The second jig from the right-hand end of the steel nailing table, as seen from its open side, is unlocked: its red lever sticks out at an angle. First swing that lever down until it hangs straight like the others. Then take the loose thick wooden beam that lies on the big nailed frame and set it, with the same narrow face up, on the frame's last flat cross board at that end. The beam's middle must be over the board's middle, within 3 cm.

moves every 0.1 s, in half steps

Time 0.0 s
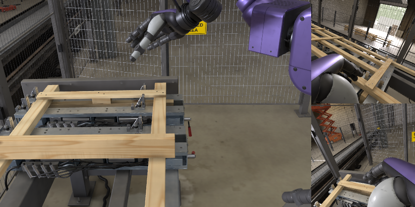C528 R475603556424565492490500599168t526482716i537682718m507683719r478684713l451681680e551514635 L558645376441564550567504574168t526518716i537318718m507317719r478316713l451319680e706693370

R501500503t500501500i500499500m500499500r500499500 L502498501
R506504512497500496500t500509501i500491501m500491500r500491500l500494504e493490477
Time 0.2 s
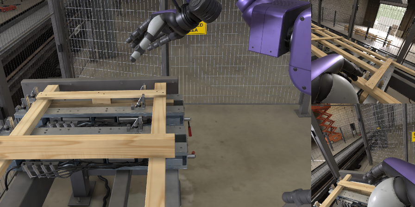C528 R475603556424565492490500599168t526482716i537682718m507683719r478684713l451681680e551514635 L558645376441564550567504574168t526518716i537318718m507317719r478316713l451319680e706693370

R513518524494502490500t500512501i500486501m500488500r500488500l500491505e499496493
R521532539492506485500t500516501i500486500m500488500r500488500l500493504e494518517
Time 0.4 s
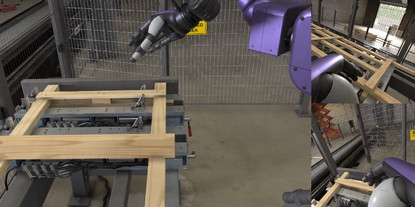C528 R476605558426567491490502599158t527490717i537673720m507675719r478676713l451675683e553514637 L558645376441564550567504574168t526518716i537318718m507317719r478316713l451319680e706692370

R527546550488508479500t500513500i500489500m500488500r500488500e487542536
R529558556485510475500t500513500i500488500m500488500r500488500l501492504
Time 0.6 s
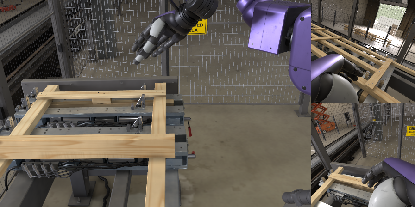C528 R480612563433573488493510599137t527501718i537663719m507666719r478666713l451671685e554520645 L558645376441564550567504574168t526518716i537318718m507317719r478316713l451319680e706693370

R534566560484514473500t500512500i500488500m500488500r500488500l501490504
R540576556486516469500t500507500i500495500m500489500r500489500l500490504
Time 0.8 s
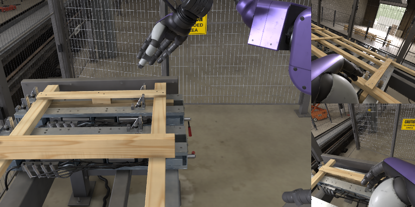C528 R484621569441579484498518598122t527508718i537655719m507658719r478659713l452664688e555530655 L558645376441564550567504574168t526518716i537318718m507317719r478316713l451319680e706692370

R540580550488516470500t500505500i500496500m500495500r500495500l500494503
R542582542490516471500t499500500i500499500m500501500r500496500l500495502
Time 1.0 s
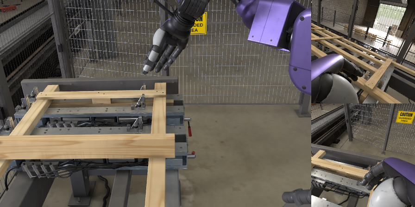C528 R489631573449584481505525597117t527511718i537654719m507655719r478655713l452660690e557538662 L558645376441564550567504574168t526518716i537318718m507317719r478316713l451319680e706692370

R544584534492518470500t500504500i500496500m500501500r500499500
R547586522494518471500t499500500i500499500
